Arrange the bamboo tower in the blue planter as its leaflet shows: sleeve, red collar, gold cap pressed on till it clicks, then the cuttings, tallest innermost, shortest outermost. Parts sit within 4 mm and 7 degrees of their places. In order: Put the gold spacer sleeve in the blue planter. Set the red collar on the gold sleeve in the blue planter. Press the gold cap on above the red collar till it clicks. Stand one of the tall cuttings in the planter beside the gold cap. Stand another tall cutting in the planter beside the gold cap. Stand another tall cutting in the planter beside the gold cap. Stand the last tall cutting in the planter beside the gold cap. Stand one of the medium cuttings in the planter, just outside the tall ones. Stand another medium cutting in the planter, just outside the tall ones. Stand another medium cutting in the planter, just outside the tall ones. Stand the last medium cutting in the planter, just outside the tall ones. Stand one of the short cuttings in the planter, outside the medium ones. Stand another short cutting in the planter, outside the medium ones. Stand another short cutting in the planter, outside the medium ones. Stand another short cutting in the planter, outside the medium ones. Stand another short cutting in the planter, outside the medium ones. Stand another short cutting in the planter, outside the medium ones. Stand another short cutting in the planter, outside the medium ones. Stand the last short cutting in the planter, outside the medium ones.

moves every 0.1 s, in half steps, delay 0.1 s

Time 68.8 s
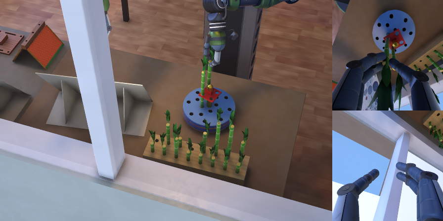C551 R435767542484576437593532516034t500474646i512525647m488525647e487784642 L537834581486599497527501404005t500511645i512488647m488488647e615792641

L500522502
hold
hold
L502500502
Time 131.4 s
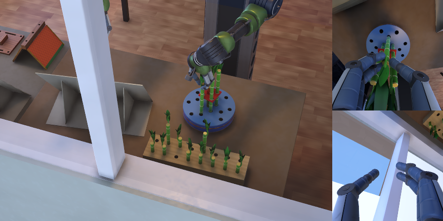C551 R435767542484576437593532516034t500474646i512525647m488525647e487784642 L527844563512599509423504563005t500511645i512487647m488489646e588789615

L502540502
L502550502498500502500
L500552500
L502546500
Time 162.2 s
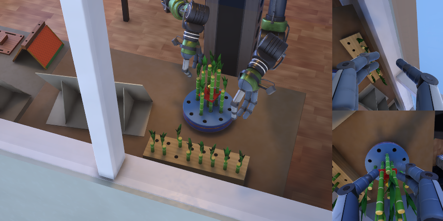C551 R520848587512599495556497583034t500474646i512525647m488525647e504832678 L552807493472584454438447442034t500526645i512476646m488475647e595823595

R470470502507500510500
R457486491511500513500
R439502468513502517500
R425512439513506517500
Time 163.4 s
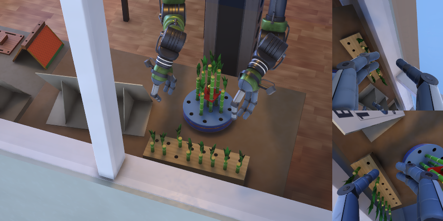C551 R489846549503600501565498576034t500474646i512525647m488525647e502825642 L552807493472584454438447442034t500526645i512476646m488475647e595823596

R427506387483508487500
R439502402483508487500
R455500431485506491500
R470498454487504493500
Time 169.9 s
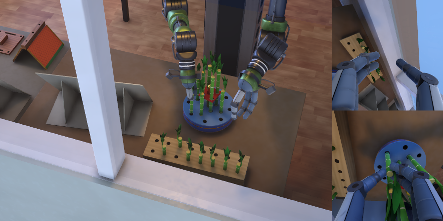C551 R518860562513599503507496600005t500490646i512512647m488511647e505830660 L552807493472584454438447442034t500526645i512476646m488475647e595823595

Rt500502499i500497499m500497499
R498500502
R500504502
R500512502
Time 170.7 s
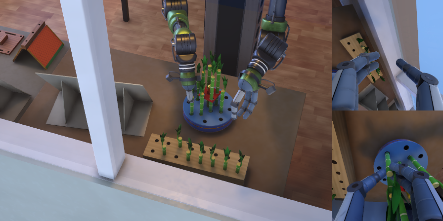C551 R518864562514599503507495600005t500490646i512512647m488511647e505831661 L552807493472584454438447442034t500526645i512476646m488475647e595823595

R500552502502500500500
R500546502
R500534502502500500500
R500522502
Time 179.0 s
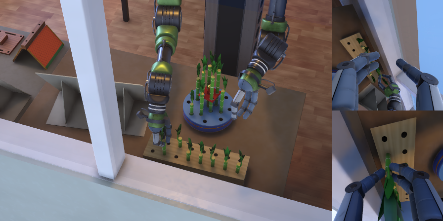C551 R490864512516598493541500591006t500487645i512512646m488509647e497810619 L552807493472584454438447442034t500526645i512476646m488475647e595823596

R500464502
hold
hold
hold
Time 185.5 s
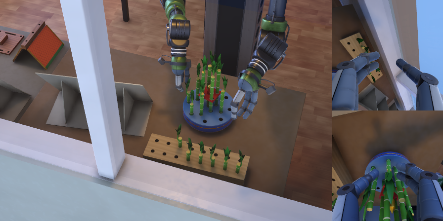C551 R509862581512599498525499597034t500474645i512525647m488525647e503832682 L552807493472584454438447442034t500526645i512476646m488475647e595823595

R473476494506500506500
R464484479509502509500
R459492459509506511500
R464488424505514510500
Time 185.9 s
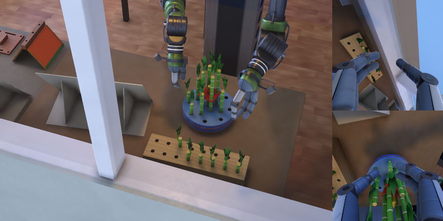C551 R505857580510600501525497597034t500474645i512525647m488525647e503832677 L552807493472584454438447442034t500526645i512476646m488475647e595823595

R474480392498520506500
R488470367494526500500
R495468356492528495500
R495470354489528491500
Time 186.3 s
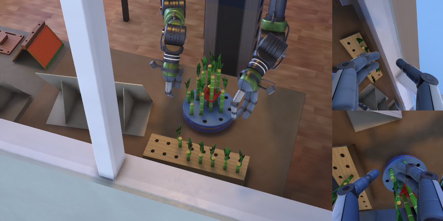C551 R500855563506600502535497594034t500474645i512525647m488525647e503830659 L552807493472584454438447442034t500526645i512476646m488475647e595823595

R493474356489526491500
R490476370489524491500
R492478390491520491500
R494482422491516493500
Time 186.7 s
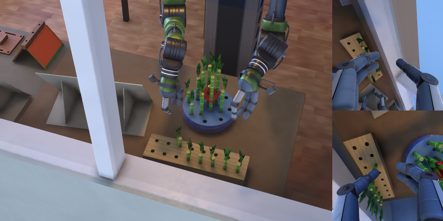C551 R499850538511599495549499587034t500474645i512525647m488525647e503823638 L552807493472584454438447442034t500526645i512476646m488475647e595823596

R496486450494512494500
R498492476
R499496492496502498500
R500498500
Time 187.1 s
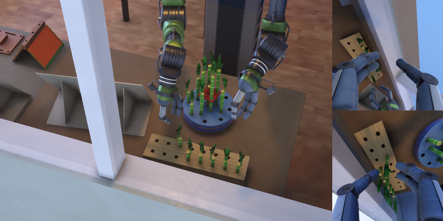C551 R498848526514599491556499583034t500474645i512525647m488525647e502818629 L552807493472584454438447442034t500526645i512476646m488475647e595823596

hold
hold
R498524502
R498550504
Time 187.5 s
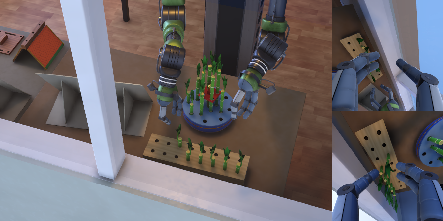C551 R498848526515598490556500583034t500474645i512525647m488525647e502818629 L552807493472584454438447442034t500526645i512476646m488475647e595823596

R502576502
R508584497m500499500
R517584491t500502500i500498500m500498500
R523578486t500503500i500497500m500496500
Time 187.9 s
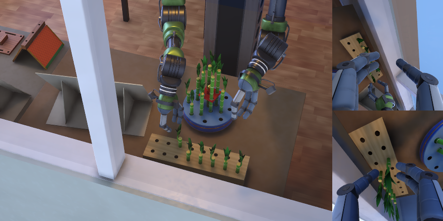C551 R499860525515598490556500583034t500474645i512525647m488525647e502819631 L552807493472584454438447442034t500526645i512476646m488475647e595823596

R527566486t500505500i500495500m500495500
R527554486t500505500i500495500m500495500
R521540488t500505500i500495500m500495500
R515526491t500502500i500498500m500499500
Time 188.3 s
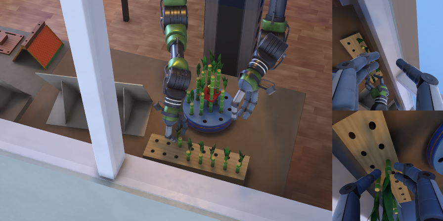C551 R504872523515598490556500583024t500479645i512520647m488520647e504818630 L552807493472584454438447442034t500526645i512476646m488475647e595823596

R508514497t500502499i500498499m500498499
Rt500502500i500498500m500498500
Ri500499500
Ri500498500m500497500
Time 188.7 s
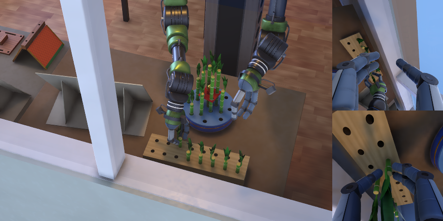C551 R505875522515598490556500583019t500482645i512517646m488517646e505817628 L552807493472584454438447442034t500526645i512476646m488475647e595823596

Rt500504500i500496500m500495500
Rt500504500i500496500m500495500
Rt500505500i500496500m500495500
R500498502t500504500i500496500m500495500
Rt500504500i500496500m500495500
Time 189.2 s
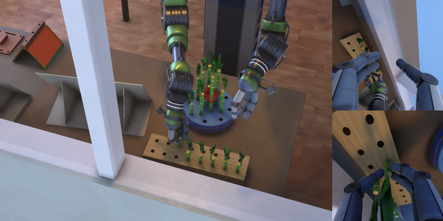C551 R505875522515598490556500583010t500486645i512513646m488512647e505817629 L552807493472584454438447442034t500526645i512476646m488475647e595823596

Rt500502500i500496500m500495500
Rt500499500i500495500m500500499
Rt500503499i500499500m500498499
hold
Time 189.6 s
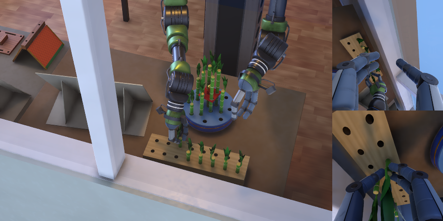C551 R505875521515598490556500583006t500487646i512510647m488509647e505817628 L552807493472584454438447442034t500526645i512476646m488475647e595823596

Ri500501499
Ri500500499
hold
hold
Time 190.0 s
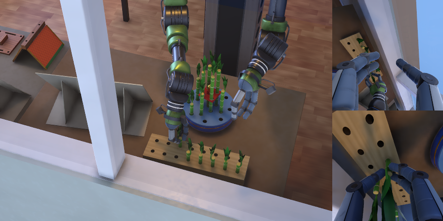C551 R505875521515598490556500583006t500488646i512511647m488510647e505817628 L552807493472584454438447442034t500526645i512476646m488475647e595823596

R500494502
R500486500
R500468500
R500450500
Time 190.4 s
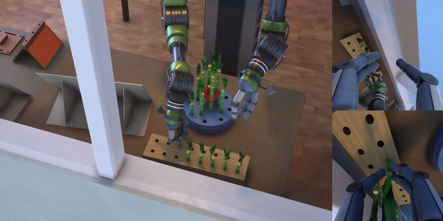C551 R505874521515598490556500583006t500488646i512512647m488510647e505817628 L552807493472584454438447442034t500526645i512476646m488475647e595823596

R498430502
R498422502
R498428502
R500442502
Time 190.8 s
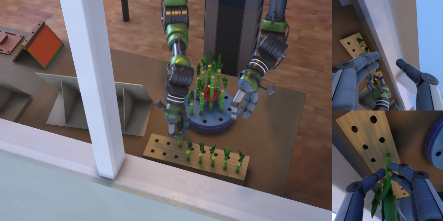C551 R505864521515598490556500583006t500488646i512512647m488510647e505817628 L552807493472584454438447442034t500526645i512476646m488475647e595823596

R500464502
hold
hold
hold
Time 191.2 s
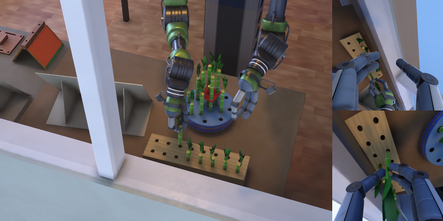C551 R505857521515598490556500583006t500488646i512512647m488510647e505816627 L552807493472584454438447442034t500526645i512476646m488475647e595823596

R499498510500502500500
R499496520500506500500
R499492538500512500500
R498488554500518500500
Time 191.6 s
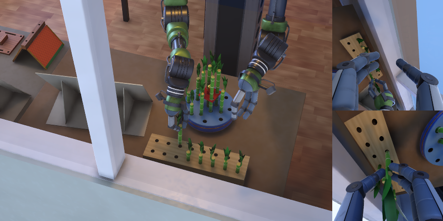C551 R505857523514598490557500582006t500488646i512512647m488510647e505817628 L552807493472584454438447442034t500526645i512476646m488475647e595823596

R498486574502522500500
R496484587502526500500
R493484597502530500500
R492484603502532500500
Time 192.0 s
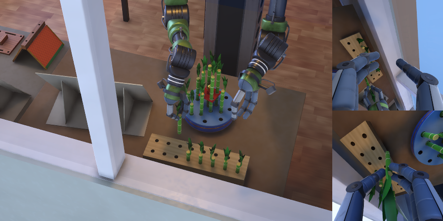C551 R505854535513598488568500573006t500488646i512512647m488510647e505822636 L552807493472584454438447442034t500526645i512476646m488475647e595823596

R492484609502532498500
R495486615502532498500
R497486621502532498500
R499486624502532500500
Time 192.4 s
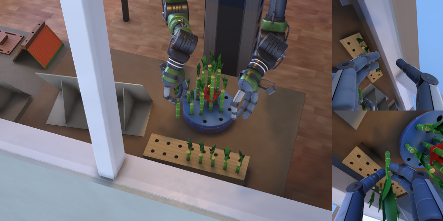C551 R503852553511598486581499559006t500488646i512512647m488510647e505828650 L552807493472584454438447442034t500526645i512476646m488475647e595823596

R501482626502532500500
R503482626502530500500
R511486624502528500500
R521494619502522500500
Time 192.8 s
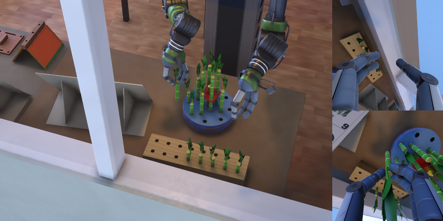C551 R504849574509598484590499543006t500488646i512512647m488510647e505831666 L552807493472584454438447442034t500526645i512476646m488475647e595823595

R540510601
R554526582502502500500
R568540557502492500500
R575546537502488500500
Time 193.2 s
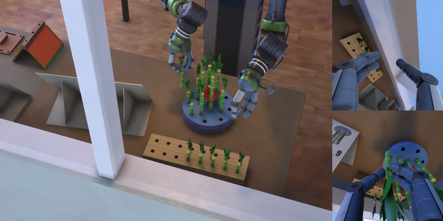C551 R511851591508598484593499537006t500488646i512512647m488510647e503832681 L552807493472584454438447442034t500526645i512476646m488475647e595823595

R573544517502488498500
R564536503502490498500
R548526494
R531514492
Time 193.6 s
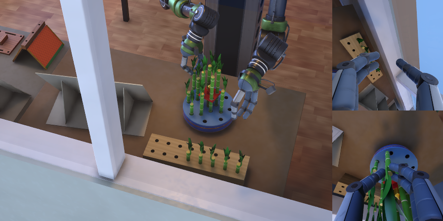C551 R523858594509598485590498543006t500488646i512512647m488510647e501832684 L552807493472584454438447442034t500526645i512476646m488475647e595823595

R516506495
hold
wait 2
R500506502
R500512502
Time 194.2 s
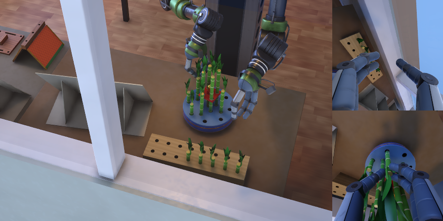C551 R526860593509598485590498543006t500488646i512512647m488510647e502832682 L552807493472584454438447442034t500526645i512476646m488475647e595823595

R500520502
R500526502
R500540502
R500552502
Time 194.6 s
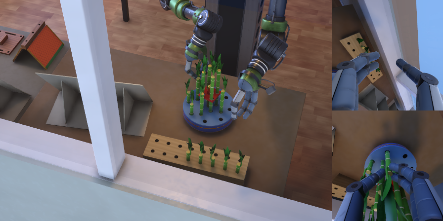C551 R526863592509598485590498543006t500488646i512512647m488510647e502832683 L552807493472584454438447442034t500526645i512476646m488475647e595823595

R500554502500500502500
R498548502
R498534502
R498520502
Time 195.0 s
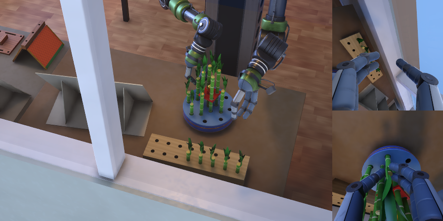C551 R526871592509599486590498543006t500488646i512512647m488510647e501832685 L552807493472584454438447442034t500526645i512476646m488475647e595823595

R500510502500500500500
hold
hold
hold
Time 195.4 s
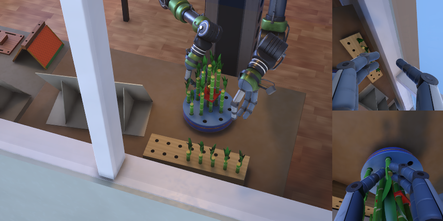C551 R526874592508599486590499543005t500489645i512511646m488510647e501832685 L552807493472584454438447442034t500526645i512476646m488475647e595823595

Rt500501499
Rt500501500m500499500
Rt500499500i500501500m500501500
Rt500498500i500503500m500503500
Rt500496500i500504500m500504500
Rt500495500i500505500m500505500
Rt500494500i500505500m500507500
Rt500496500i500503500m500505500
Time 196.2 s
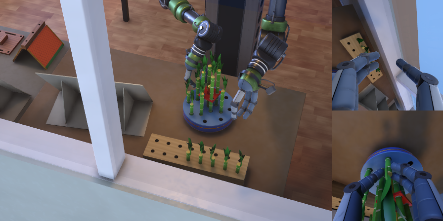C551 R526874592508599486590499543014t500484645i512516646m488514647e501832685 L552807493472584454438447442034t500526645i512476646m488475647e595823595

hold
hold
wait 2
R497486510t500493500i500507500m500507499
R493472519
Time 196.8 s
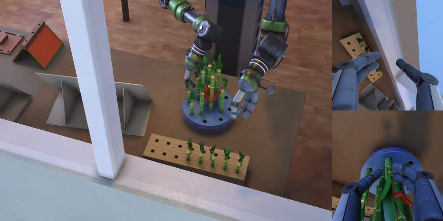C551 R526874592508599486590499543020t500481646i512518646m488518647e501832685 L552807493472584454438447442034t500526645i512476646m488475647e595823595

R488458527
R486450529m500503500
R486446527
R488444525i500501500
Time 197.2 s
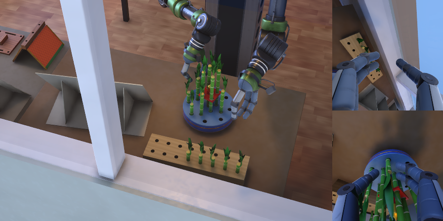C551 R524867596508599486590499543033t500474646i512524646m488525646e499832688 L552807493472584454438447442034t500526645i512476646m488475647e595823595

R492448521502498502500
R491456517504498502500
R489466515508496505500
R479472514511496509500
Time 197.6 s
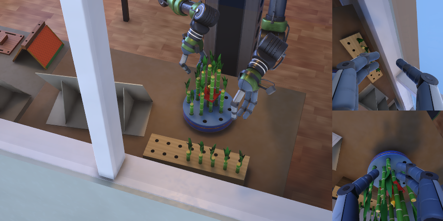C551 R522859600508599487590499544034t500474646i512525646m488525646e499832689 L552807493472584454438447442034t500526645i512476646m488475647e595823595

R464472503513494515500
R447468486515496519500
R429460457516498521500
R418452428516500521500
